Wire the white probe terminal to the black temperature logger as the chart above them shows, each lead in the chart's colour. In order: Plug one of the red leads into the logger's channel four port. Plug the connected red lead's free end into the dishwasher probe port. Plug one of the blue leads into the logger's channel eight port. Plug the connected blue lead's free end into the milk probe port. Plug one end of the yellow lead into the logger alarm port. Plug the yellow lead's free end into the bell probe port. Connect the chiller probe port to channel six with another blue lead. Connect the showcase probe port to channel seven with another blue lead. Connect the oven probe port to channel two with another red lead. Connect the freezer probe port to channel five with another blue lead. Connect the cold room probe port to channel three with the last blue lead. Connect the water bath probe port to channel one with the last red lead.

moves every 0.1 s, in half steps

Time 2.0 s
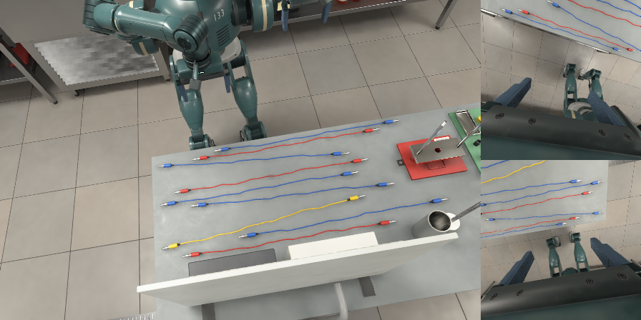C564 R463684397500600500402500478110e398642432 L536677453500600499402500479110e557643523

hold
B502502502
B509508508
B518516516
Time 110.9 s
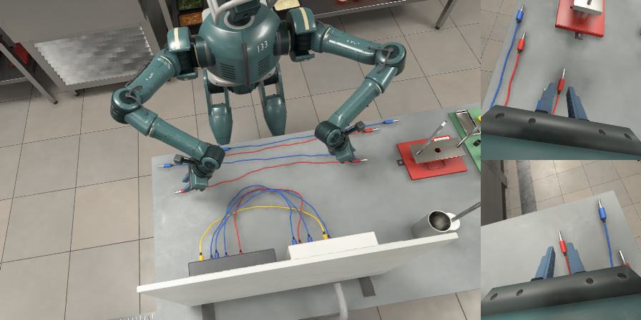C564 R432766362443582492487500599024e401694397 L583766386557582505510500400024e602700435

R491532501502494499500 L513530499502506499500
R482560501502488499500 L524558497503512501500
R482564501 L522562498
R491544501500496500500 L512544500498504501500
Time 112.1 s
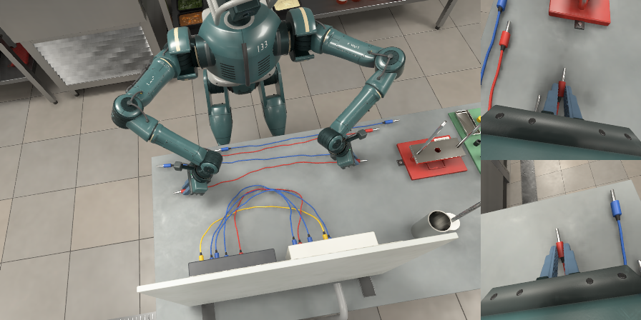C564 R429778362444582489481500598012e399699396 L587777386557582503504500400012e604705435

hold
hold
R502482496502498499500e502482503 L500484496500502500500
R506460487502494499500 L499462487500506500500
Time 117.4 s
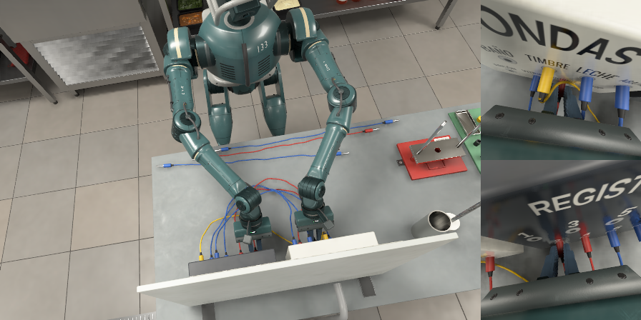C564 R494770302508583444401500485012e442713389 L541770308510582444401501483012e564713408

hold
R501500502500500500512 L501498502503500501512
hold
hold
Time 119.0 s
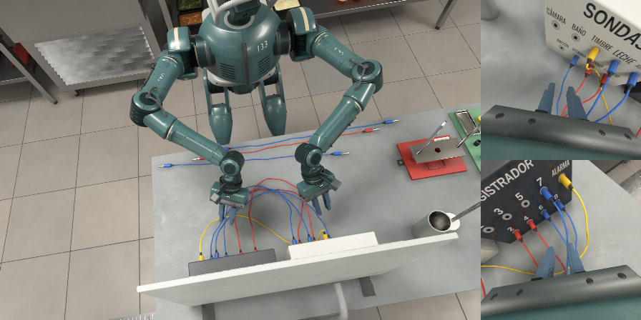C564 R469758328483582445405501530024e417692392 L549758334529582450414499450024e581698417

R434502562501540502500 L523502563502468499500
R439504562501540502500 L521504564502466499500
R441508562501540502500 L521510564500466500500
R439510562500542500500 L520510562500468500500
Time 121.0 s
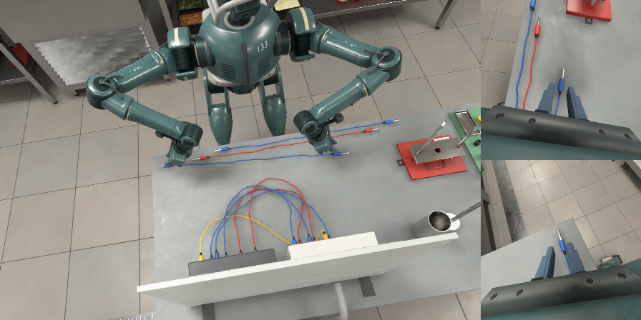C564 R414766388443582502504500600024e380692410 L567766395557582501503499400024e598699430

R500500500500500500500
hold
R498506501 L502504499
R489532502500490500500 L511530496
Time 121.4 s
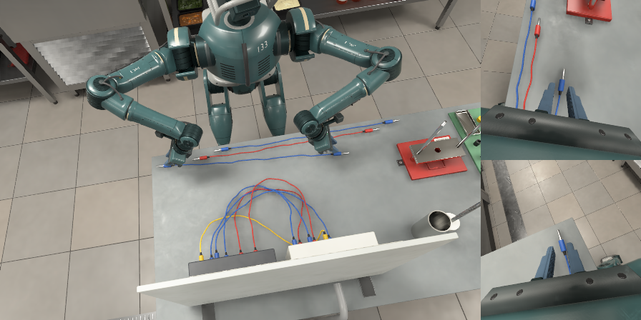C564 R413767388443582502503500600024e380693410 L567767395557582501503499400024e598699430

R481558504500482500500 L521554492503498501500
R483560503 L519558493
R489546502500494500500 L511544498
R495524499 L503524501
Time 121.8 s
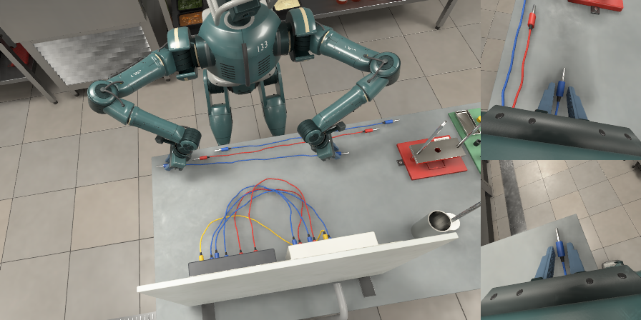C564 R411778388443582497495500600024e378698410 L571777394557582503504501400024e599705430

hold
L500502500
hold
R500504500502500499476 L500502500500500500476
hold
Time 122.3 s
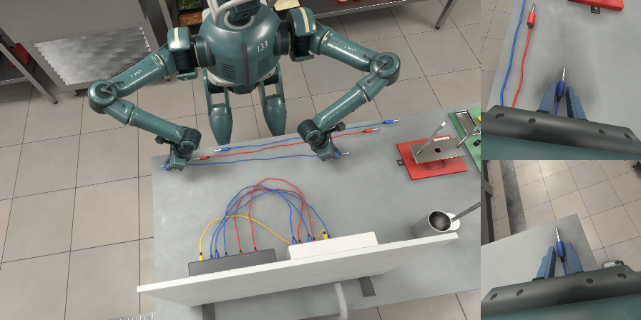C564 R411778388443582497495500600017e378698409 L571777393558582502504500400017e599705430

hold
hold
hold
hold
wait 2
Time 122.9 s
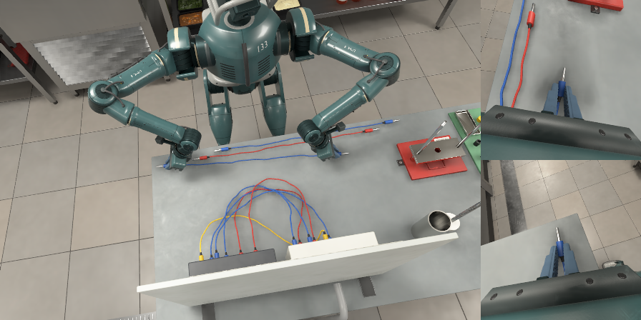C564 R411778388443582497495500600012e378698409 L571777394558582502504500400013e599705430

R502482496501498502500 L500480496501504502500e499484503
R506458487501492502500 L498456485501508502500
R512432465500484500500 L498434464500514500500
R518424448502478499500 L498426445500518500500
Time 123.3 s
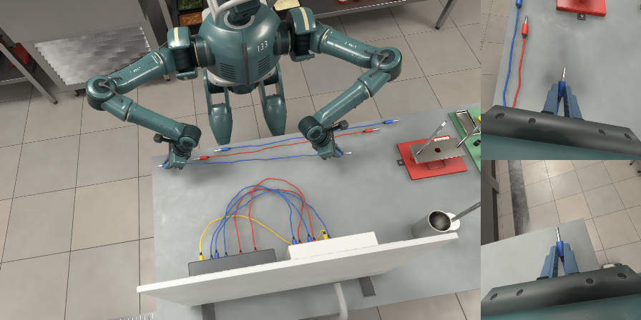C564 R412768383443582493487500599012e379695410 L570767389557582498496500400013e598700430

R523428424500470500500 L498432422500526500500
R528442409500464500500e525468492 L500444405500534500500
R534458408500460500500e531472486 L500460405499538498500
R540470418498460501500 L500474417497538499500
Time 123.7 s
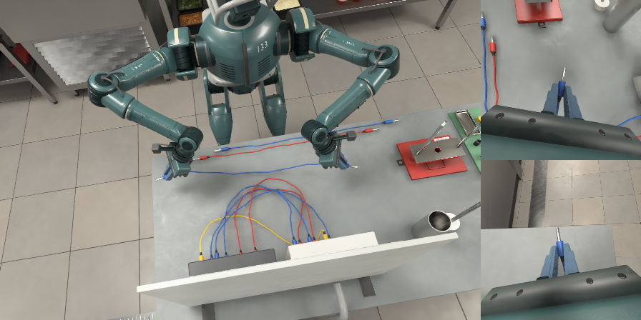C564 R419757365447582479462499592012e383688409 L570757370555582485473501404013e595695428

R549484429497458499500 L495488433498540501500
R555494435499458498500 L493498444499540503500
R557498439500460500500 L491504449501540502500
R558498441500460500500 L492504451500540500500
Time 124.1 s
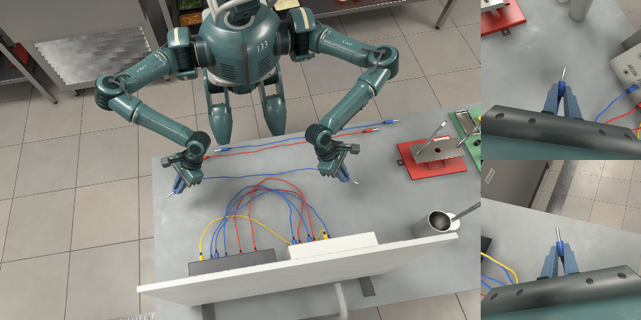C564 R430755352455582464437499577012e390687405 L569756358548583471447501415013e594695428

R557500443500460500500 L492504451498540501500
R557498443499460498500 L490504452499540503500
R557498443499460498500 L490502452501540502500e501498502
R559498442499460498500 L490502452500540500500
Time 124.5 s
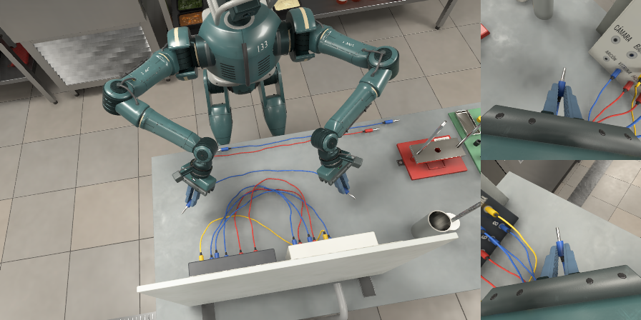C564 R442755340468582453417500556012e396688401 L567756348537583458424501434013e594696428

R560498444500460500500 L489502453500538500500
R560498444500458500500 L489504453501538502500
R558498445500458500500e527504487 L489504453501540502500
R556498446499460498500 L490504452498540501500
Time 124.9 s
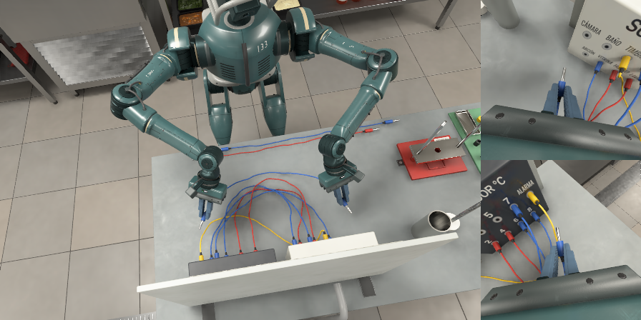C564 R455754328483582445404499529012e402689397 L565757338523583450409501458013e594698427

R558500445499460498500 L488508449498540501500
R561500446500460500500 L489516446500538500500
R559504447500460500500 L489538453500530500500
R558506449499462498500 L492556463500520500500
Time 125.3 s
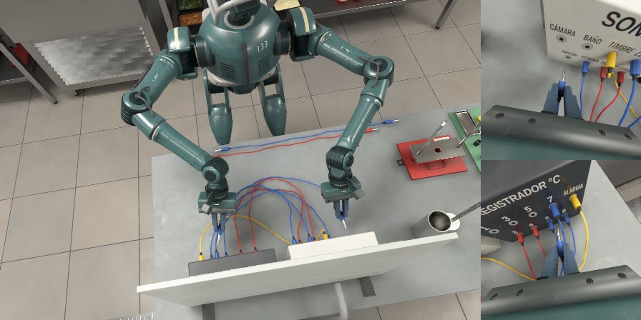C564 R468755317499582443400500500012e409693394 L563763328511583446402500481013e592702424

R551510456499468498500 L500552472500510500500
R541508467500474500500 L501534478
R522504482 L502514487
hold
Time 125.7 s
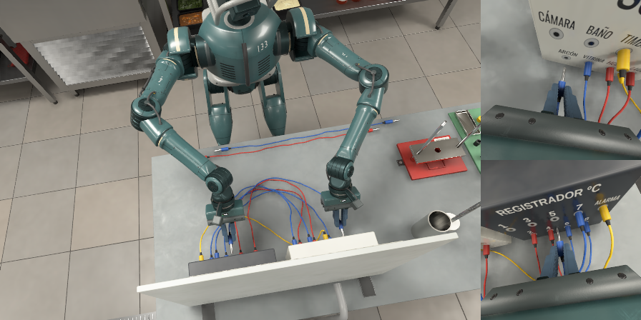C564 R475756311508582443401500486012e415697391 L563769324509584446401500484013e589707421

hold
L501500502
hold
R498500501500498500500
R501500497 L501498495
R503498489500498500500 L504498486
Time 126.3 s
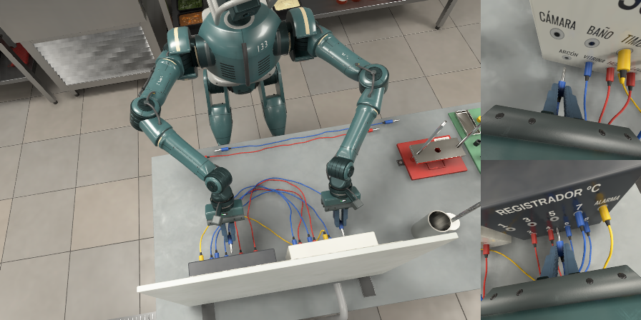C564 R475756311509582443401500485012e415697391 L563769324509584446401500484013e589707421

R503498482503498501500 L505498481
R503498477 L505500476
R505498476 L504500475
R505500474 L504500472
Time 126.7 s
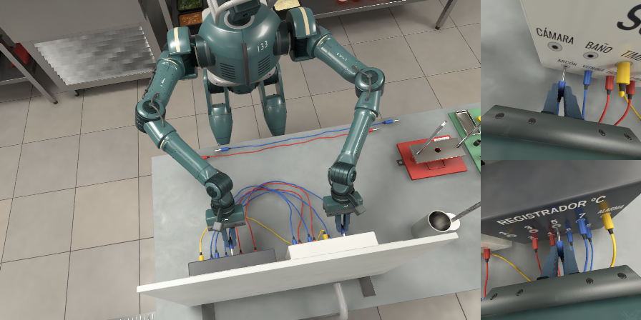C564 R475755307509583445401500484012e419699390 L564769319509584446401500484013e586709418

R504500472 L505498469
R504502467 L506500466
R505500465497500499500 L507500464
R504502460 L508498458497500499500
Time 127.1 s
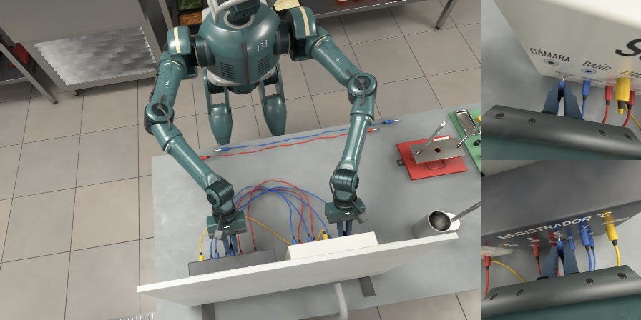C564 R476755302509583445401500484012e424702389 L564769315509585448401500484013e580711415

R504500460 L508498458
R504500467
L504496479
hold
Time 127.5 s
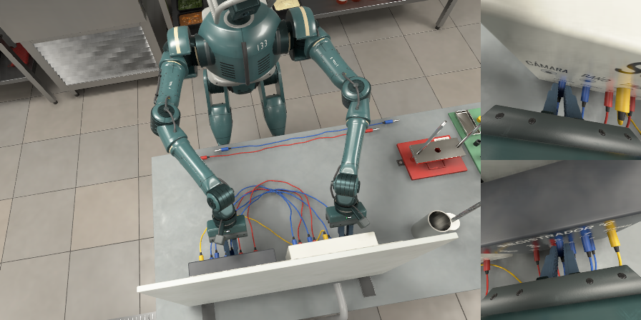C564 R477756299509584446401500484012e428704389 L565770312509585449401500484013e576713413

hold
R501500490 L504496491
R500500500 L501496502
R499500503 L500496504
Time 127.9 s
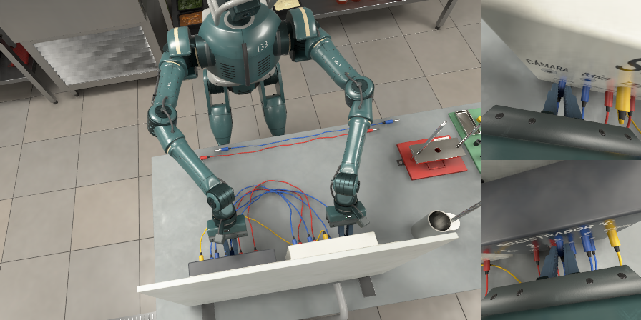C564 R477756299509583444401500484012e426703389 L565770312509584447401500484013e578712413

hold
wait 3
R499498503
hold
hold
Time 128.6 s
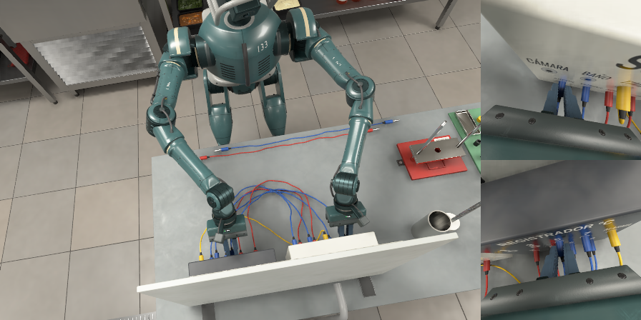C564 R477756299509582444401500484012e425703389 L565770312509584446401500484013e579712414

R500498504500500500512 L502496503500498500512
hold
L499496503497500499500
hold
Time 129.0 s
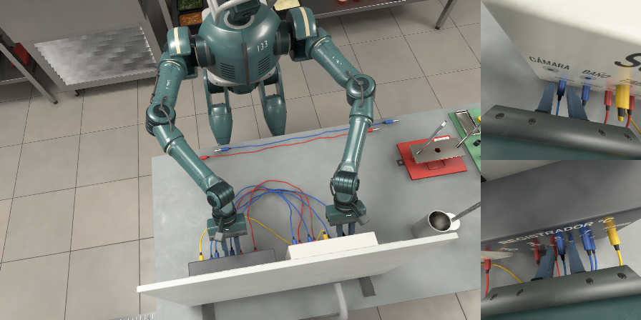C564 R477756300509582444401500484024e425703389 L565769313509583446401500484025e579711414

R498496501 L500498500500500500500
R497484511 L497486511
R494474525500502500500 L497472527500498500500
R480470549500510500500 L506462554500490500500
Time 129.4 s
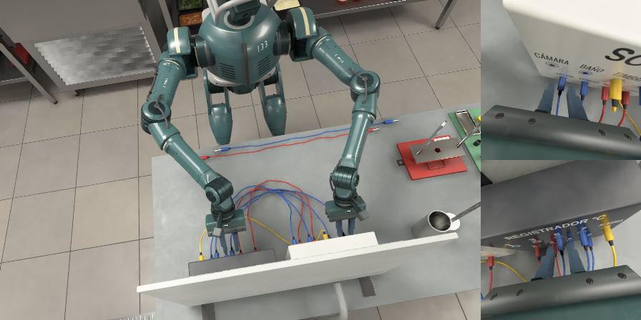C564 R476752304509582444401500485024e422700390 L565765316510583446402500483025e582709416

R466474569500518500500 L512462576500482500500
R454484583500526500500e436448526 L521468595500474500500
R443496589500534500500 L529476604500466500500
R440502591500538500500 L534480605500462500500
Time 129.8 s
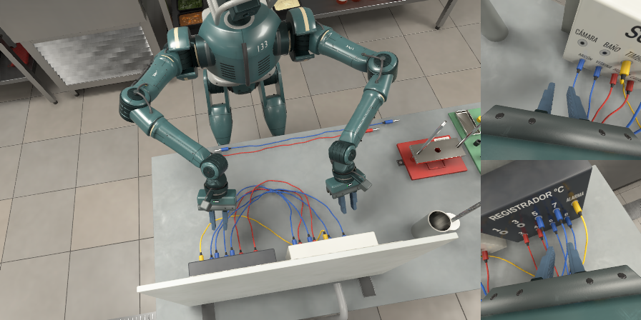C564 R465749321497582442400500506024e409690395 L570759336521583448407500463025e595701427

R438504592502538499500 L532480606500462500500e544470555
R439504594503538501500 L533480608500462500500
R439504594501538502500 L533478608500462500500
R439504594501538502500 L533478608500462500500
